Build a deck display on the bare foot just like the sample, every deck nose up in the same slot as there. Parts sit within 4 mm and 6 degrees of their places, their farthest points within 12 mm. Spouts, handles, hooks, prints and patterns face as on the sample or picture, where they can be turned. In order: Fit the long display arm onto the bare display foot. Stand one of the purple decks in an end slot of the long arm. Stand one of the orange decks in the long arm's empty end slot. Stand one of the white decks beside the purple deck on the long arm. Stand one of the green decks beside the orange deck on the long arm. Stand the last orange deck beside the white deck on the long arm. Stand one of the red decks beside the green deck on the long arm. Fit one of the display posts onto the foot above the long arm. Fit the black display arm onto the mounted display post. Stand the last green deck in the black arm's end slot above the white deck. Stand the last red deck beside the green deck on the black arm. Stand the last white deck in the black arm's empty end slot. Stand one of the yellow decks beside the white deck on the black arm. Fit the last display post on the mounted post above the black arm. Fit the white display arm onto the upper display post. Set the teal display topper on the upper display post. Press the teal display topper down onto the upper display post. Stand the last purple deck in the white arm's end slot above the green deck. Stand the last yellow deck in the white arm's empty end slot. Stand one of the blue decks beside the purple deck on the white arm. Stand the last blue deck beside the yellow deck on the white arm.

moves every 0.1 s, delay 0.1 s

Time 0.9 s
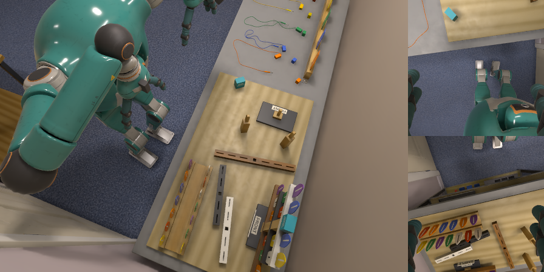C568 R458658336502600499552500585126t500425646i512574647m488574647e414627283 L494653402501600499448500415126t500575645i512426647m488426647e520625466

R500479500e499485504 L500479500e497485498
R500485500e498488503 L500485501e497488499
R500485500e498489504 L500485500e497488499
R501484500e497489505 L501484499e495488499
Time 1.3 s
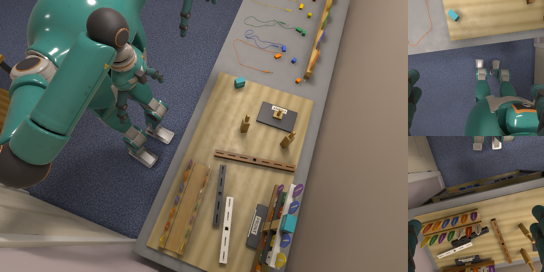C568 R457649336501600499552500585126t500425646i512574647m488574647e413621284 L494644402501600499448500415126t500575645i512426647m488426647e519619465

R502490499e496492506 L502490499501500501500e494491501
R503500498501500502500e501503502 L503500498e499502497
R503504498e505508500 L503504498501500501500e503507495
hold
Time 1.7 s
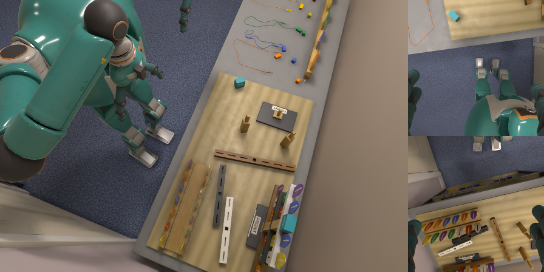C568 R458647336499600500552500585126t500425646i512574647m488574647e412617286 L495642401500600500448500415126t500575645i512426647m488426647e517616465

R500496501 L500496500
hold
R499499501
R508501503500499500500e503496503
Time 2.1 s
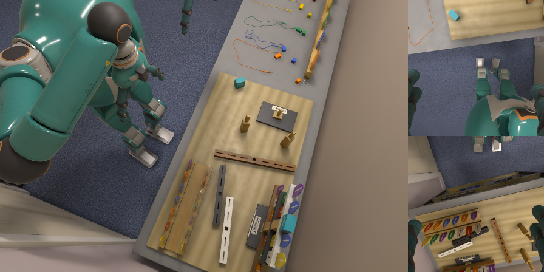C568 R458646336500600500552500585126t500425646i512574647m488574647e414619286 L495642401500600501448500415126t500575645i512426647m488426647e517617463

R518505506500497500500e509493507
R530508511500496500500e515489512
R540511514500495500500e521485518
R546511516500494499500e528489522
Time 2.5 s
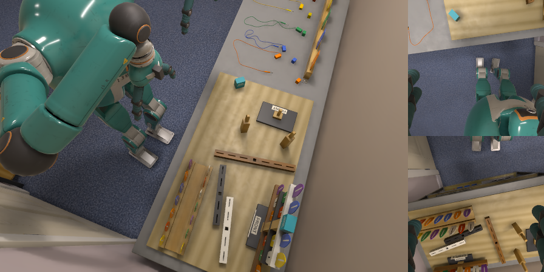C568 R468649339499600500548500588126t500425646i512574647m488574647e418617289 L495642401500600501448500415126t500575645i512426647m488426647e517617464

R549513516500494499500e535500524
R549514516500494499500e536506525
R547512516500494499500
R540510514500495499500
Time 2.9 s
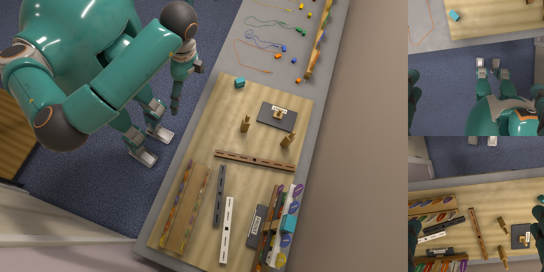C568 R489655347499600501540500592126t500425646i512574647m488574647e432615300 L495642401500600501448500415126t500575645i512426647m488426647e517617464

R530508511500496498500
R518505507
hold
hold
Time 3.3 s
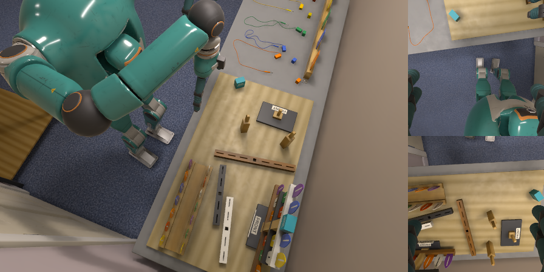C568 R501659351500600501536499593126t500425646i512574647m488574647e442618309 L495642401500600501448500415126t500575645i512426647m488426647e517617464

R499499500500500500500
R500500500
B500500498
B502500491
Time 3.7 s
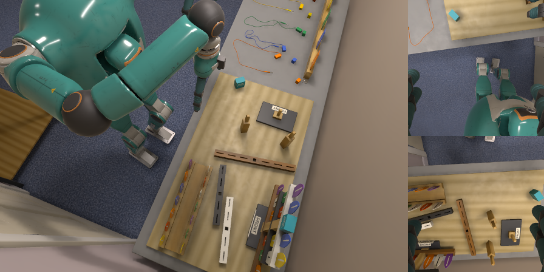C568 R500659351500600501536499593126t500425646i512574647m488574647e442618309 L495642401500600500448500415126t500575645i512426647m488426647e517617464

B506501479
B510501465
B513501453
B515501443
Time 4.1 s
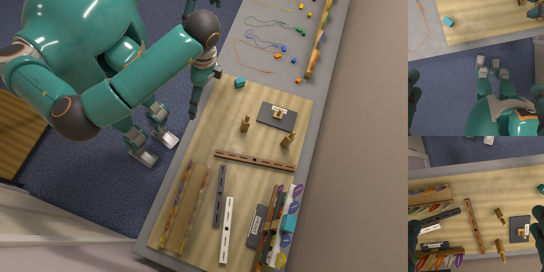C568 R498659342500600501543499590126t500425646i512574647m488574647e438618306 L497641393500600500441500419126t500575645i512426647m488426647e522617455

B517501436
B519501430
B520501427
B520500427
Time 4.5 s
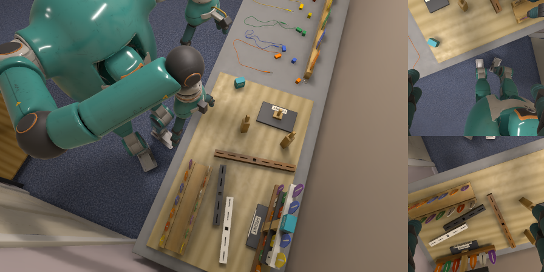C568 R489658320500600501560499580126t500425646i512574647m488574647e423618297 L498641370500600501426500433126t500575645i512426647m488426647e535617428

B519500429
B517501434
B515501441
B513501451
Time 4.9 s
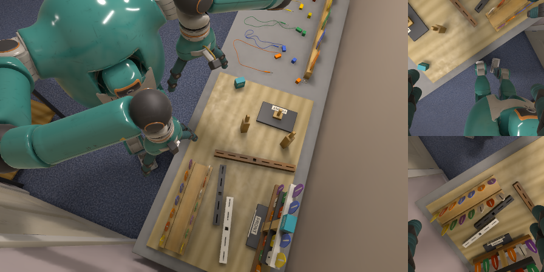C568 R475659299500600501576499565126t500425646i512574647m488574647e405618291 L494642346500600501413500450126t500575645i512426647m488426647e543617394

B510501462
B507501475
B503500488
hold
